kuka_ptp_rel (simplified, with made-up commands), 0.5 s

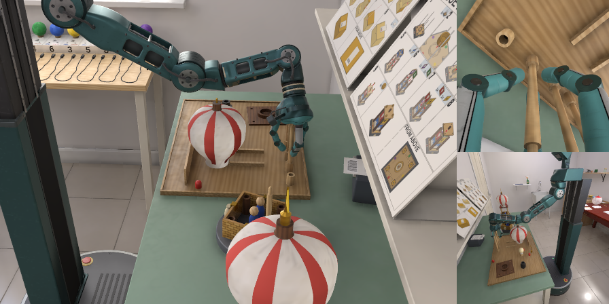R joints -3 52 54 -39 -94 -110, 649 -41 88, 0 0 -100, -28 96 0, 26, tips 0 -21 152, 18 11 152, -18 11 152. Torso joints 694. Base. Camera 504 -1227 838, -2 84 -54, 100 3 1

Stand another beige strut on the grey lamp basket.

PTP_REL {A1 0.01, A2 0.00, A3 -0.08, A4 0.01, A5 0.07, A6 0.04}
GRIP(14.5)
SET_thumb({thumb_x 0.0, thumb_y 7.5, thumb_z 0.0})
SET_index({index_x -5.5, index_y -2.7, index_z 0.1})
SET_middle({middle_x 5.5, middle_y -2.7, middle_z 0.1})
